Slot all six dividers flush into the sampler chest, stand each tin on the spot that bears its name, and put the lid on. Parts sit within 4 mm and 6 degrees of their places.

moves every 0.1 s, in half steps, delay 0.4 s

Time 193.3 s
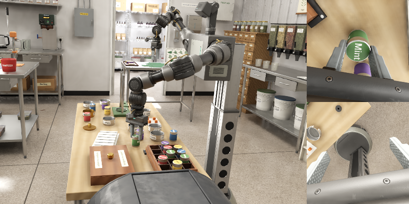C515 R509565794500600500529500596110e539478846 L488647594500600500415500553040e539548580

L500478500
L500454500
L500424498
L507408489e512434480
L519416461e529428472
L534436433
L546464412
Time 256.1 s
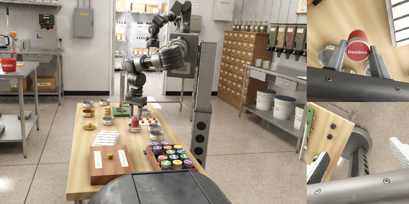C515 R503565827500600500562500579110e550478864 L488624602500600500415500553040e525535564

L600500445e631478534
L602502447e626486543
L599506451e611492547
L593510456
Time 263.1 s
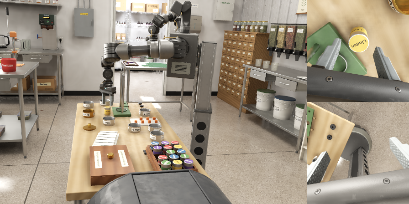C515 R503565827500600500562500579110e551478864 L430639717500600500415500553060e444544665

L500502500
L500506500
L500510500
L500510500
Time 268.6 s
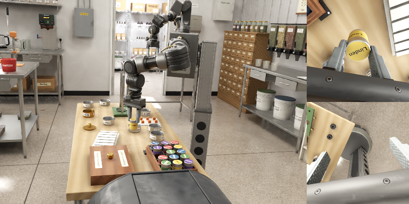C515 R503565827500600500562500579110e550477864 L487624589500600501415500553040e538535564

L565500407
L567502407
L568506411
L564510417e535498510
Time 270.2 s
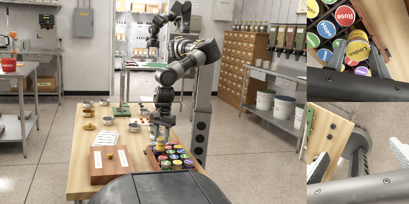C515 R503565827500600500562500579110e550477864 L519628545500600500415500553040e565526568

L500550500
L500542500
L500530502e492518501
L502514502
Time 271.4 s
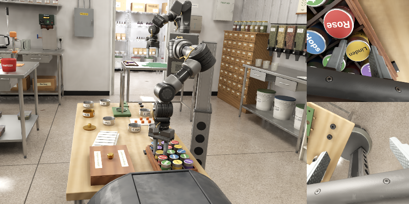C515 R503565827500600500562500579110e550477864 L518645545500600500415500553040e559533566

hold
hold
L500488500
L500468500
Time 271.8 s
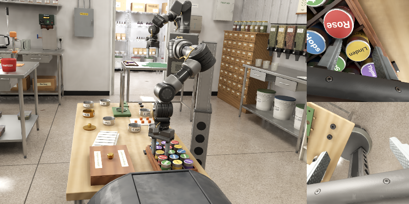C515 R503565827500600500562500579110e550477864 L518645545500600500415500553056e559533566

L486450498500498500492
L459440491500496500500
L434448486500488500500
L421468484500476500500e444506491
L419486484500466500500e438516490
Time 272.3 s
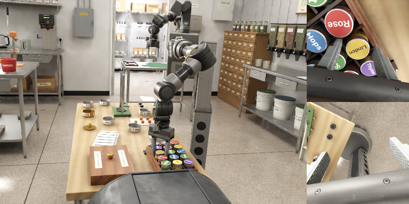C515 R503565826500600500562500579110e550477864 L518642544500600500415500553056e560532566

L423494483500462500500e435518492
L432498484500462500500e435514494
L436500486500462500500e435514494
L436500488500462500500
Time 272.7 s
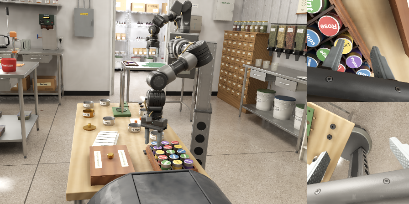C515 R503565827500600500562500579110e551477864 L507632542500600500411500545048e554529565

L436500486500462500500
L432502486500462500500
L430504485500462500500
L426510485500466500500
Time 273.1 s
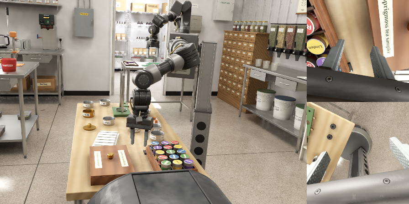C515 R503565827500600500562500579110e550477864 L492631539500600500402500519048e540533564

L421518484498470500500
L430528485498478500500
L452536490
L477530495
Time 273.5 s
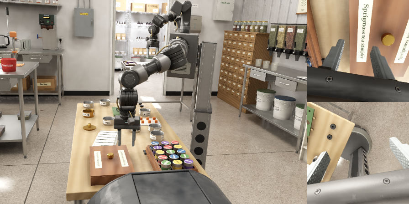C515 R503565827500600500562500579110e551477864 L478632536500600501400500492048e525535564

L494514497
L502502498
hold
hold
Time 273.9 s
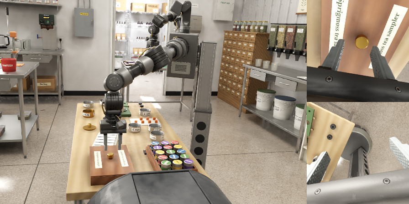C515 R503565827500600500562500579110e551477864 L464637533500600500403500476048e507538569

hold
L500504502
L500508502
L500510500
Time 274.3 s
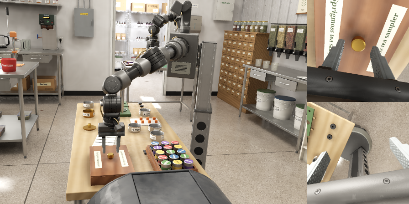C515 R503565827500600500562500579110e550477864 L464639533500600500403500476048e505540570

L500510500
L500510500
L500510502
L500512500
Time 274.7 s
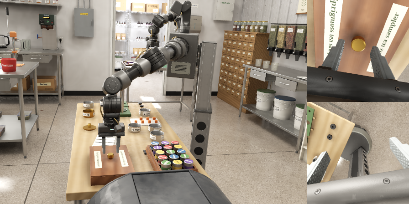C515 R503565827500600500562500579110e550477864 L464640533500600500403500477048e505540570

L502512500
L500510500
L500510502
L500510500
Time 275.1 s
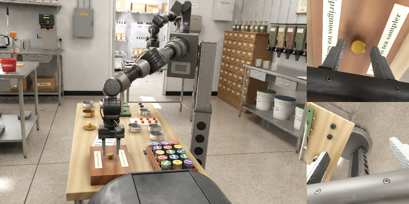C515 R503565827500600500562500579110e550477864 L463642533500600500403500476048e504541570

L500510500
L500506500
hold
hold
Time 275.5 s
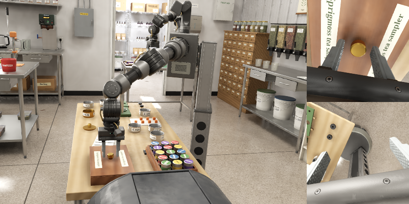C515 R503565827500600500562500579110e551477864 L464644533500600500403500477048e503542571

L500500500500500500471
hold
hold
hold
hold
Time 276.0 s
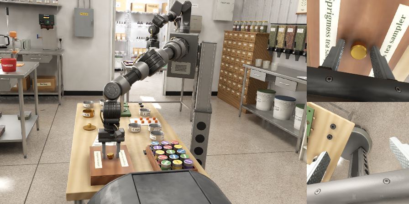C515 R503565827500600500562500579110e550477864 L464646533500600500403500477048e502543571

hold
hold
L500500500500500500490
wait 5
L500478500
L500454500
L502426500
L508408503
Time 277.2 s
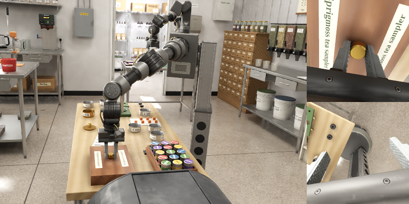C515 R503565827500600500562500579110e550477864 L463646533500600500403500477027e502543571

L537416509
L569438518
L595464520
L603482521502500500500
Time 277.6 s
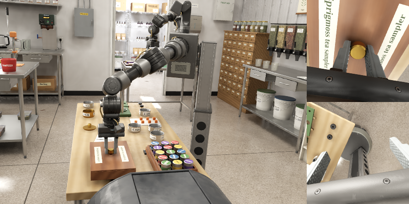C515 R503565826500600500562500579110e550477864 L463638533500600500403500477027e506539570

L608492523
Re500500500 L604496525e605474499
L606496525e600468508
L606496525e602472512
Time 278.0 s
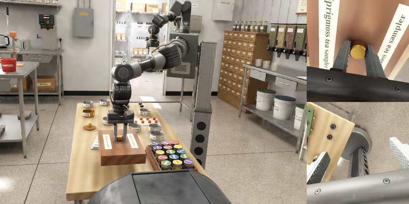C515 R503565827500600500562500579110e550477864 L478624536500600499403499477027e532534564

L606498525500502500500e599484518
L606500523e595486522
L603502521e592490527
L595504520
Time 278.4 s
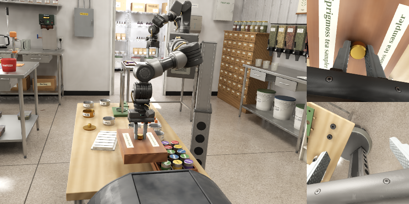C515 R503565826500600500562500579110e550477864 L498624540500600500403500477027e548530564

L573510517
L550512512
L523508507
hold
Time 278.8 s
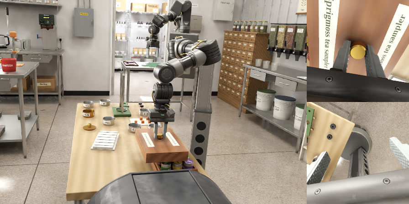C515 R503565826500600500562500579110e550477864 L519624545500600500403500478027e568527568

hold
hold
hold
hold
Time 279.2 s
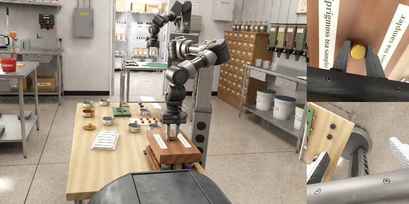C515 R503565827500600500562500579110e551477864 L531626548500600500403500478027e577526572

L500498500
L500502500
L500504498
L500506500
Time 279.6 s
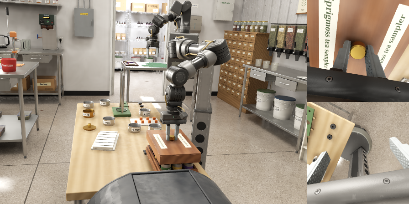C515 R503565827500600500562500579110e551477864 L531626548500600500403500478027e577526572

L500508500
L502508500
L500508500
L500508502
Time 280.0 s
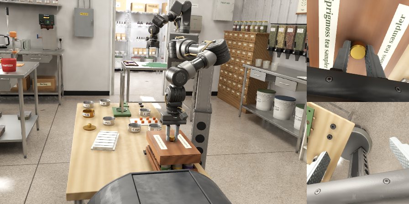C515 R503565826500600500562500579110e551477864 L531628547500600500403500478027e577527572

L500508502
L500508500
L500508500
L500508500
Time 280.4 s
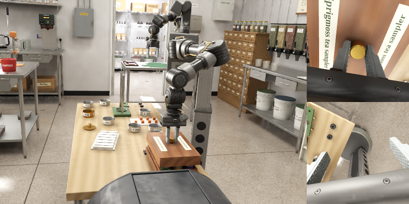C515 R503565827500600500562500579110e551477864 L531630547500600500403500478027e577527572

L500508502
L500510502
L500508500
L502508500
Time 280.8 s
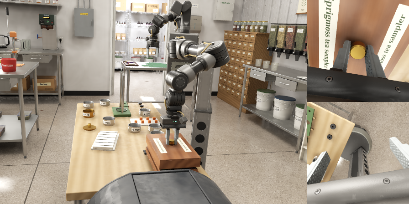C515 R503565827500600500562500579110e551477864 L531632547500600500403500478027e576529571

L500508500
L500510500
L500508500e500510500
L500508502e502512500
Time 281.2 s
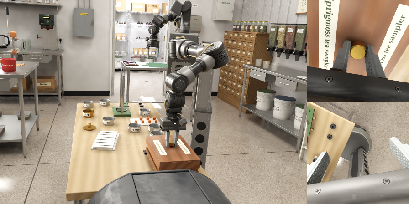C515 R503565827500600500562500579110e551477864 L531634547500600500403500478027e575530571

L500508502
L500508502
L500508500
hold
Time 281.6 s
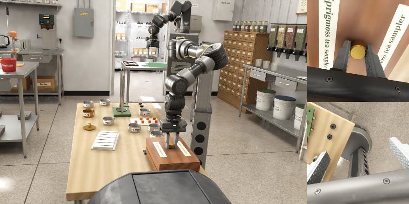C515 R503564826500600500562500579110e551477864 L531636547500600500403500478027e575531571

L500498500
hold
hold
hold
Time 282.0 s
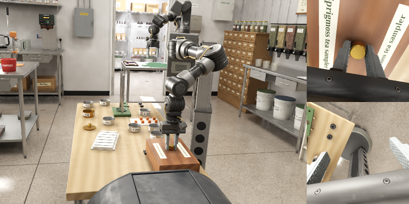C515 R503565827500600500562500579110e550477864 L531638547500600500403500478027e575533571

hold
hold
L500498500500500500521
L500500500
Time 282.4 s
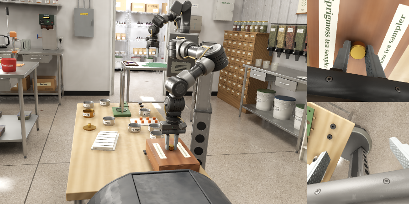C515 R503565826500600500562500579110e550477864 L531638547500600500403500478027e575533571

hold
hold
L500500500500500500532
L500486500
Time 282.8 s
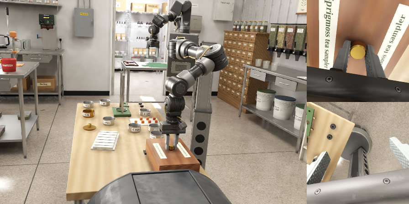C515 R503565827500600500562500579110e550477864 L531638547500600500403500478030e575533571

L500466500
L500442502
L499420504
L495404507e520452512
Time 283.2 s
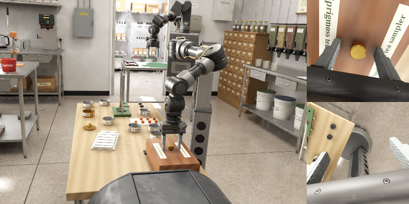C515 R503565827500600500562500579110e550477864 L531638547500600500403500478069e575533571

L489398511e509444511
L477412523e495438507
L460436537e480442500
L453462542e469454496
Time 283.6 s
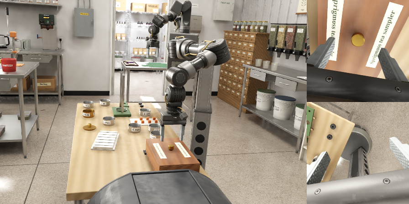C515 R503565827500600500562500579110e550477864 L531625548500600500403500478080e577526572

L456486538e467474492
L473498524
L489500509
hold
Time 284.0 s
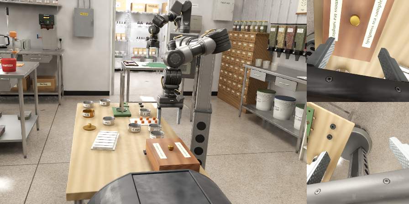C515 R503565827500600500562500579110e550477864 L525608553500600500403500478080e577514573

hold
hold
hold
hold
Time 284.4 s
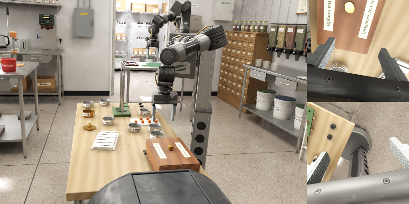C515 R503565827500600500562500579110e550477864 L520607558500600500403500477080e572511572

hold
hold
hold
hold
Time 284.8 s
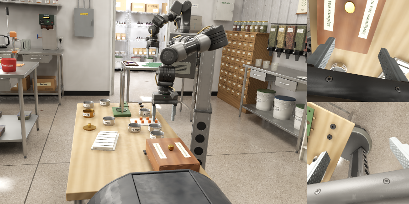C515 R503565827500600500562500579110e550477864 L520607558500600500403500478080e572511572

hold
hold
hold
hold
